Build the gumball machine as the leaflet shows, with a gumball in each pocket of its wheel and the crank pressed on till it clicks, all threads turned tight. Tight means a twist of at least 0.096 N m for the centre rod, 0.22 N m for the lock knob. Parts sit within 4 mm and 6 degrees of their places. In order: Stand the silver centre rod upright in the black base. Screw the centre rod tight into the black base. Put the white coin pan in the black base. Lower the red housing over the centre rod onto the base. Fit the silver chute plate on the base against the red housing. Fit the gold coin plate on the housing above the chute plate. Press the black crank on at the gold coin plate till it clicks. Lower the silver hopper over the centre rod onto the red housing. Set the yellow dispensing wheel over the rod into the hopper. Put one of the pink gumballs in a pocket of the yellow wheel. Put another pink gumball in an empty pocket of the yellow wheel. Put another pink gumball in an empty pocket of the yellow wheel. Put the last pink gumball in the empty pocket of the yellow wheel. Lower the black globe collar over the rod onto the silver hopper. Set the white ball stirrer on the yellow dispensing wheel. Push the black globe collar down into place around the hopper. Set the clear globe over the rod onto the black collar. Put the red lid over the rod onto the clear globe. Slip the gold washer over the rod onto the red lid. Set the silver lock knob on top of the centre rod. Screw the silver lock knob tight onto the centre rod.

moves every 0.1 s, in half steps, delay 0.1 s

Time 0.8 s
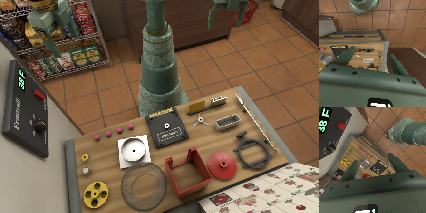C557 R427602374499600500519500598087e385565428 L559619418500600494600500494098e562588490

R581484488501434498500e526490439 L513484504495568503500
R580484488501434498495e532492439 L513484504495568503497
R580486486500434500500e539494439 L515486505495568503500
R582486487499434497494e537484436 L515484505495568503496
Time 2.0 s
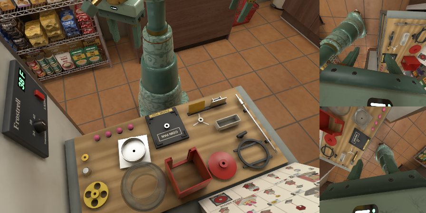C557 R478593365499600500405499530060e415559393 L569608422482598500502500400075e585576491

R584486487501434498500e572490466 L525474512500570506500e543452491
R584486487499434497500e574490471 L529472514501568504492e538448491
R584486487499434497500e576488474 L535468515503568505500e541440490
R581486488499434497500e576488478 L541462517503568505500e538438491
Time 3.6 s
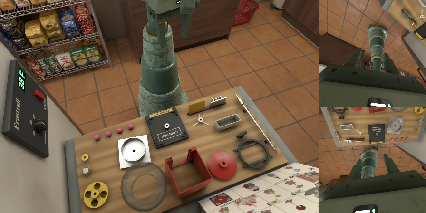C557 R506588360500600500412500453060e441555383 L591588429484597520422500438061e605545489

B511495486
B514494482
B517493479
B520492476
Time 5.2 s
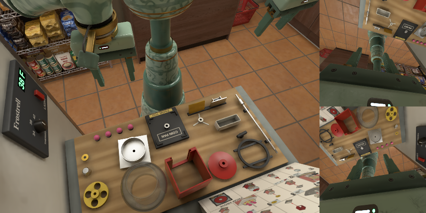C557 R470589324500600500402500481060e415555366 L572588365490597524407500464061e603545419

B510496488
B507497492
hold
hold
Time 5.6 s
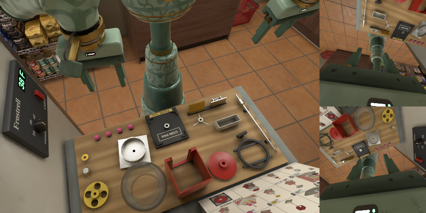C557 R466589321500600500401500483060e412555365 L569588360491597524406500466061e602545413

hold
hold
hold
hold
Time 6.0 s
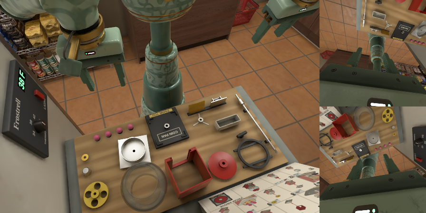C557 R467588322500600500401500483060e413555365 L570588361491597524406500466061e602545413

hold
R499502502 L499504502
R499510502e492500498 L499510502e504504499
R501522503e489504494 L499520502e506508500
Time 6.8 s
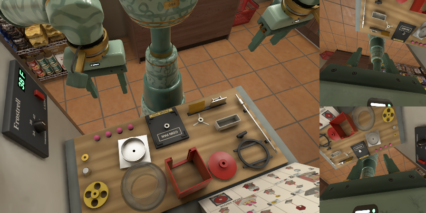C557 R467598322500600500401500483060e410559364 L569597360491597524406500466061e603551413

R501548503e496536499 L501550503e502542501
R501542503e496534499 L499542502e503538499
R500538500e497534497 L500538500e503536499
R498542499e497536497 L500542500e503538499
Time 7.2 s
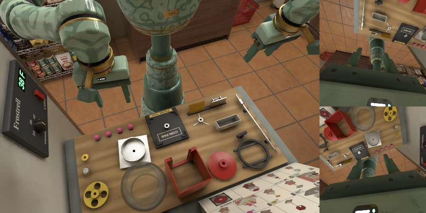C557 R467609322500600500401500483060e410567364 L570608361491597524406500466061e603560413

R500542500e497536497 L499544502e503540499
R499544502e496538499 L499544502e503540499
R499542502e496538499 L500540500e503538499
R500540500e499536497 L500538500e503538499
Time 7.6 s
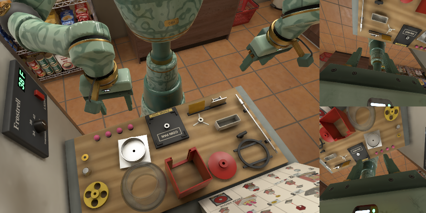C557 R467617322500600500401500483060e409575364 L570616361491597524406500466061e604568413

R500538500e499536497 L499538502e503538499
R500538500e497536497 L499540502e503538499
R499542502e497538497 L499542502e503540497
R499546502e497540497 L499546502e503542497
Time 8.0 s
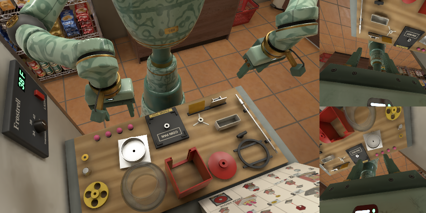C557 R467627322500600500401500483060e408582363 L570626361491597524406500466061e604576413

R499542502e497538497 L500542500e503540497
R500540500e497538497 L500542500e503540497
R500542500e499540497 L500542500e503540497
R499540502e499538497 L499540502e503538497
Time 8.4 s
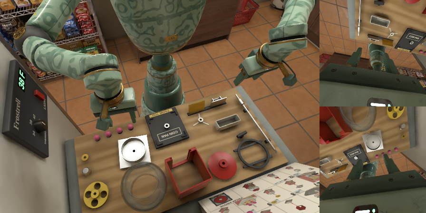C557 R467635322500600500401500483060e408591363 L570634360491597524406500466061e605585412

R499536502e497534497 L499534502e505534497
R499538502e497534495 L499538502e505538497
R501542503e497538495 L500542500e505540497
R500540500e497538495 L502540501e506540496
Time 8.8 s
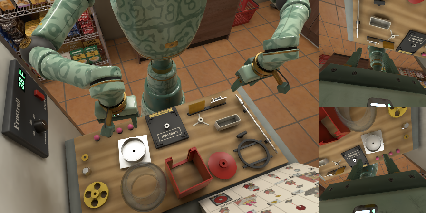C557 R467643322500600500401500483060e407598362 L569643361491597524406500466061e606593412

R500540500e497538495 L500540500e506540496
R499540502e497536495 L499540502e506540496
R499538502e496534494 L499538502e508536496
R500530500e496530492 L499530502e508530496
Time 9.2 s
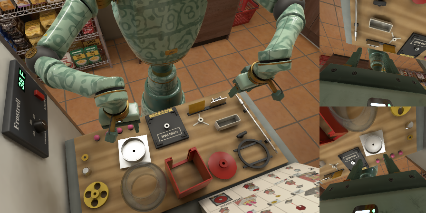C557 R467651322500600500401500483060e406606361 L570651361491597524406500466061e608601411

R500520500e497522495 L499522502e508522496
R499510502e497510497
R499502502
hold
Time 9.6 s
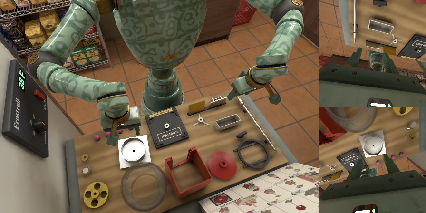C557 R467654322500600500401500483060e406609360 L569654361491597524406500466061e609603411

hold
hold
hold
L513522511506500502496
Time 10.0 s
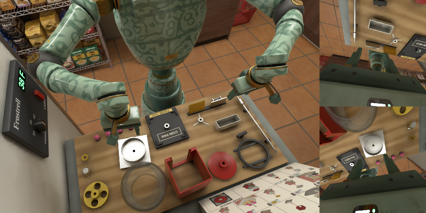C557 R467654322500600500401500483060e406609360 L569654361491597524406500466061e609604411

L526544523513500504489
L540564534519500506500
L547572538523502507495
L550580541525502508500
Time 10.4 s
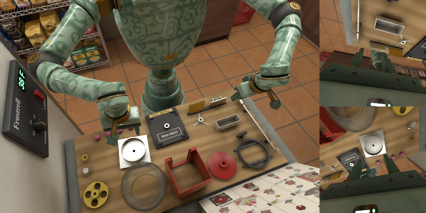C557 R467654322500600500401500483060e406609360 L577666366487592536406500467045e610610414

L549580543525502508500
L546574540523500507500
L541564534519500506500
L530546524513502504500
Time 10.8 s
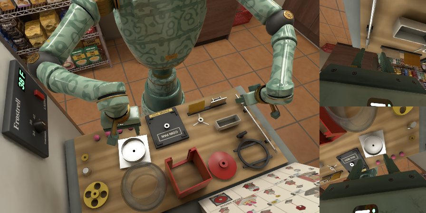C557 R467654322500600500401500483060e406609360 L587681374482584551406500467045e608618416

L518528516508502502500
L508512509
hold
L500500500501500498500
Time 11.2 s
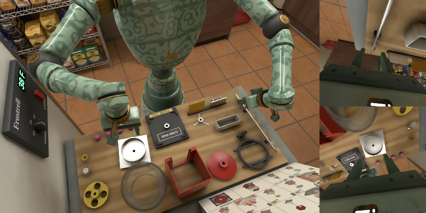C557 R467654322500600500401500483060e406609360 L589685377481582554405500468045e607620416

hold
L498500499500500500500
hold
hold
L498518506
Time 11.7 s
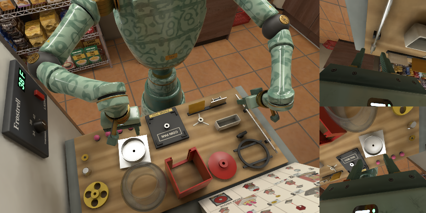C557 R467654322500600500401500483060e406609360 L589685376482582554405500468045e607620416

L497536510
L496540511
L496528511
L498516508
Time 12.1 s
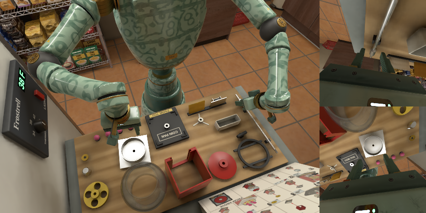C557 R467654322500600500401500483060e406609360 L588692378481582554405500468045e605624417

hold
hold
L498498499499500502460
L500498500499500502460
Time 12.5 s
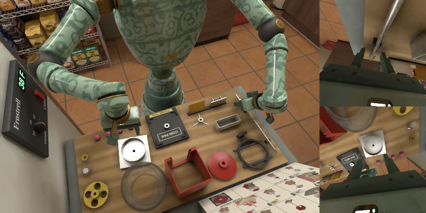C557 R467654322500600500401500483060e406609360 L588693379482582554405500468045e605625417

L499498502500500500460
hold
hold
hold
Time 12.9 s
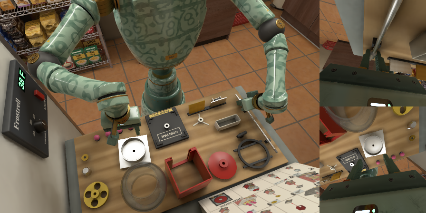C557 R467654322500600500401500483060e406609360 L588693379481582554405500468017e605625417

hold
hold
L500498500
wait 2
L499470502
L494444500496502499500
R499498502 L470432501485510495500
L442436504471520493500
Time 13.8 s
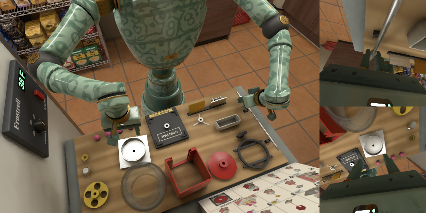C557 R467654322500600500401500483060e406609360 L586684379484584551404500470017e610620419

L414446506459528491500
L400458504454530494500
L389470500449534496500
L386478495448534498500
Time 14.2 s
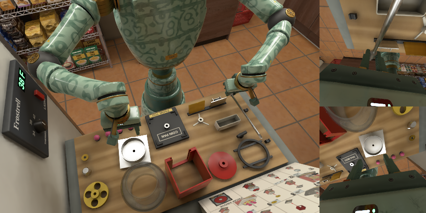C557 R467654322500600500401500483060e406609360 L564675379499598518400500495017e613619422

L381488491447536502500
L380490487446536504500
L379492484445536508500
L378490482446534512500
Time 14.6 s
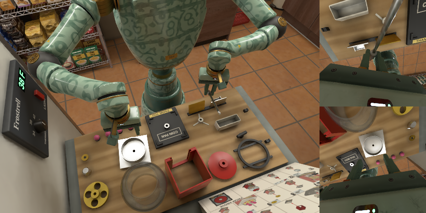C557 R467654322500600500401500483060e406609360 L542673377498599485402500518017e606628419

L380490476446536516500e447570508
L384492469448536519500e450570518
L391496459448536523500e459558523
L396498450448536525500
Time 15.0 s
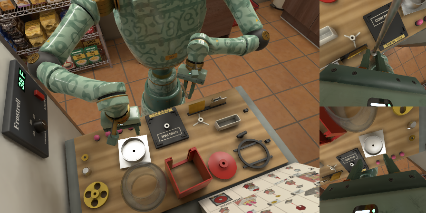C557 R467654322500600500401500483060e406609360 L518672370478586454410499543017e595640421

L407500443451536528500
L418502442455534528500
L438502453465526524500
L459502470477518518500
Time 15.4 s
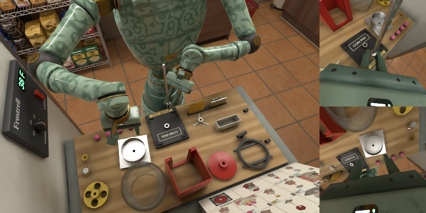C557 R467654322500600500401500483060e406609360 L500672359451562439422500562017e592645424

L483502486489510509500
hold
hold
hold
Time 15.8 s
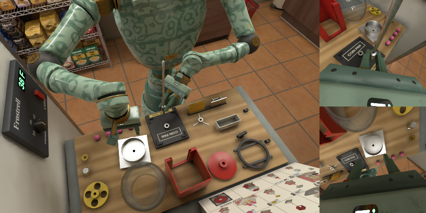C557 R467654322500600500401500483060e406609360 L498672357446557438425500566017e592645424

hold
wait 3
L508506469500498500500
L513512439
L514516437
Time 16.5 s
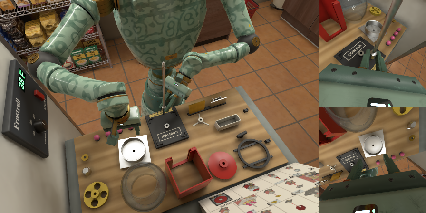C557 R467654322500600500401500483060e406609360 L499673353447558438424500565017e591643421

L511518459499500497500
L506512481
hold
hold
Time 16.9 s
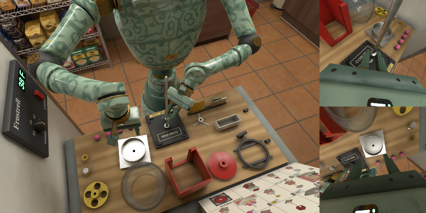C557 R467654322500600500401500483060e406609360 L501676345448558438424501565017e590642419

hold
hold
L499502502
L499506502
L499510502
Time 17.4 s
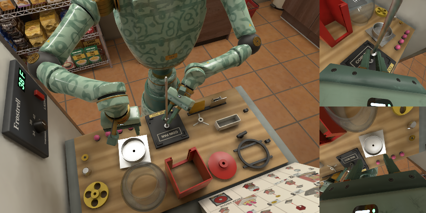C557 R467654322500600500401500483060e406609360 L501677345448558438424501565017e590642419

L499510502
L500498500
L500492500
hold
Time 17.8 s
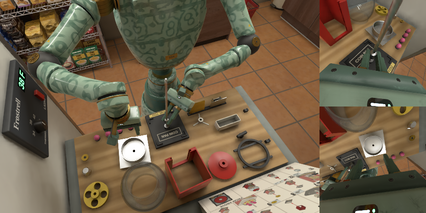C557 R467654322500600500401500483060e406609360 L501677345448558438424501565017e590642419

hold
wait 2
L499500502
L499502502501500503500
hold
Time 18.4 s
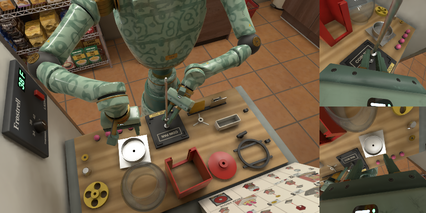C557 R467654322500600500401500483060e406609360 L501678345447558438424501565017e590642419

hold
hold
L500500500
L500506500
L499510502
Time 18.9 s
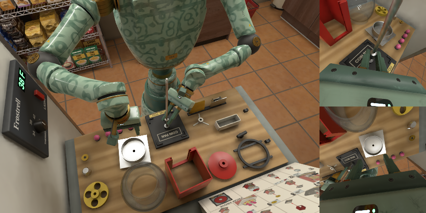C557 R467654322500600500401500483060e406609360 L501678345447558438424500565017e590642419

L499510502
L499510502
L499510502
L499498502
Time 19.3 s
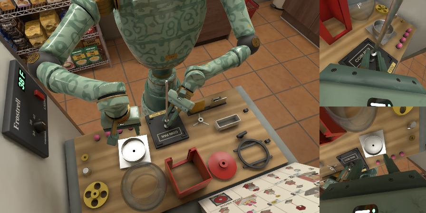C557 R467654322500600500401500483060e406609360 L501680345447558438424501565017e589643420

hold
hold
hold
hold
hold
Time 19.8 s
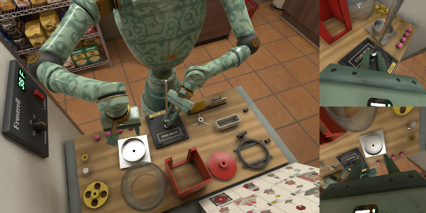C557 R467654322500600500401500483060e406609360 L501680345447558438424501565017e589643420

R504496501500500500495 L499498502500500500519
R517476506500494500500
R534452511500488500492 L503496503
R552430515500482500500 L514476515
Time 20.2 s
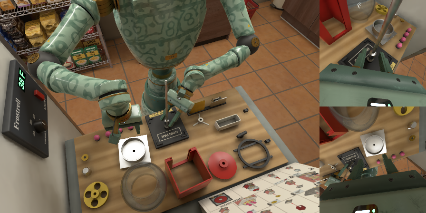C557 R470650323500600500402500479047e408606358 L501680346447558438424501565036e590643420

R563418518500480500492 L528452530500498500500
R567414521500478500500 L540434538500496500500
R567412526500476500492 L550428535503492499500
R564414529500476500500 L571428508510478495500
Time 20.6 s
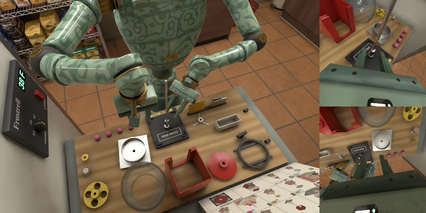C557 R484632327500600500407500464031e418596353 L508668352449558436422501563036e599639423

R563416533500476500495 L593428479516462490500
R560420542502476501500 L605430467520452490500e521454480
R556426556502474501500 L608432465520450490500
R543438569500474500500e531440502 L607430467522450490500e510468482
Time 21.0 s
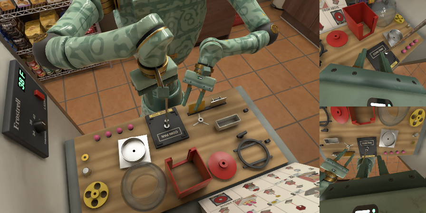C557 R496616335499600500415500448026e429583350 L529654347473569433407500537036e605629420

R530456575500476500500e517448506 L607428467523448493500e515432467
R518474561501484498500 L602432470523450495500
R509488538501490498500 L593436471520454496500
R502496520 L572452479515464499500
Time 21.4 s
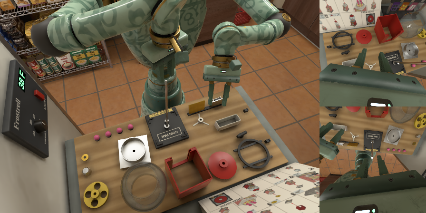C557 R501609347500600499422500437026e432575351 L550639341498579439400500503036e608615414

L547468486511476499500
R499498502 L523486495
hold
hold
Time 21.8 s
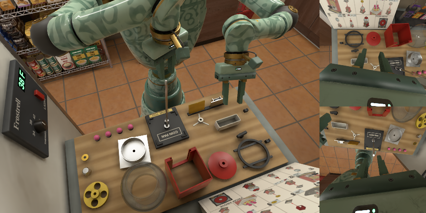C557 R501609348500600500422500437026e431575351 L556635339504582443400500492036e608611413

hold
hold
R501520498
R500542494
R497554495 L500498500500498500500
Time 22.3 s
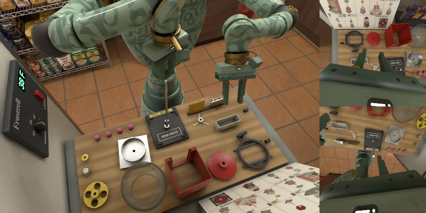C557 R501615347500600500422500437026e431578351 L556635339504582443400500492036e608611413

R499554497
R500546500
R499536502 L499500502
R499520502
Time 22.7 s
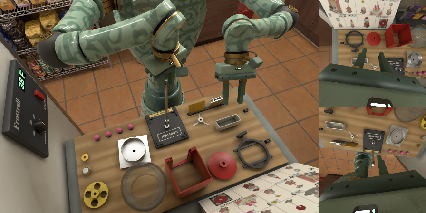C557 R501624347500600500422500437026e431586350 L556635339505582443400500492036e608610412

hold
hold
R500498500500500500474
hold
hold
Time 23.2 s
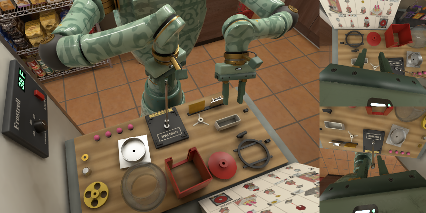C557 R501624347500600500422500437012e430586350 L556635339505582443400500492036e608610412

hold
hold
R499500502
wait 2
R501500503502546501500
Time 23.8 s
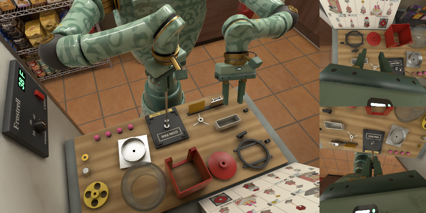C557 R501624347500600500422500437007e430586350 L556635339505582443400500492036e608610412

R501500503502592501500
R499500502502612501500
R501500503502612501500e494466504
R501500503502612501500
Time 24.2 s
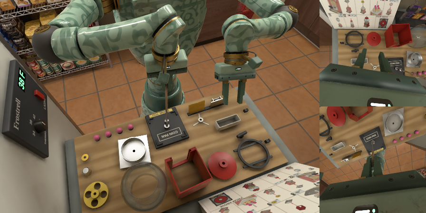C557 R501624347500600500400500503007e429579351 L556635339505582443400500492036e608610412

R501500503502614501500
R501500503502614501500
R503500503500614500500
R503500503500612500500
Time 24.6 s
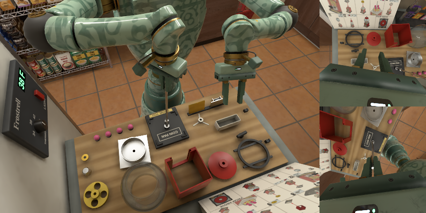C557 R500624347500600500443500582007e428571353 L556635339505582443400500492036e608610412

R504500501502614501500
R504500501502612501500
R504500501502614501500
R504500501502614501500
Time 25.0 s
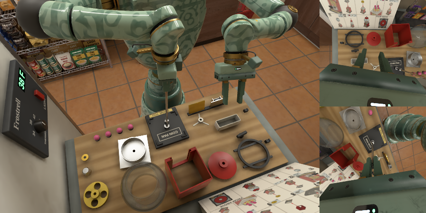C557 R500624347500600500510500599007e429562355 L556635339505582443400500492036e608610412

R504500501502612501500
R504500501502614501500
R504500501502612501500
R504500501502614501500
